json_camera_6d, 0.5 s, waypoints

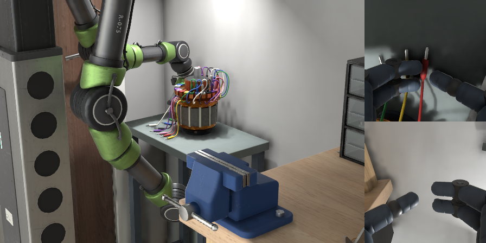R 198 173 1597, 77 -21 60, -64 -24 73, 14, tips 0 -16 130, 12 15 131, -12 15 131. L 1 -19 2162, -15 98 15, 81 3 59, 9, tips 0 14 129, 12 -12 130, -12 -12 130. Base. Camera 672, -1 -95 -32
{"right": {"position": [0.198, 0.173, 1.597], "rotation": [0.004, 0.947, 0.320, -0.638, -0.244, 0.731], "gripper": 0.014, "thumb": [0.000, -0.016, 0.130], "index": [0.012, 0.015, 0.131], "middle": [-0.012, 0.015, 0.131]}, "left": {"position": [0.001, -0.019, 2.162], "rotation": [-0.569, -0.207, 0.796, 0.809, 0.033, 0.587], "gripper": 0.009, "thumb": [0.000, 0.014, 0.129], "index": [0.012, -0.012, 0.130], "middle": [-0.012, -0.012, 0.130]}, "base": [0.000, 0.000, 0.000]}

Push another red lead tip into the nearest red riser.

{"right": {"position": [0.198, 0.173, 1.597], "rotation": [0.004, 0.947, 0.320, -0.638, -0.244, 0.731], "gripper": 0.014, "thumb": [0.000, -0.016, 0.130], "index": [0.012, 0.015, 0.131], "middle": [-0.012, 0.015, 0.131]}, "left": {"position": [0.001, -0.018, 2.161], "rotation": [-0.572, -0.209, 0.793, 0.807, 0.033, 0.590], "gripper": 0.001, "thumb": [0.000, 0.010, 0.129], "index": [0.012, -0.007, 0.130], "middle": [-0.012, -0.008, 0.130]}, "base": [0.000, 0.000, 0.000]}
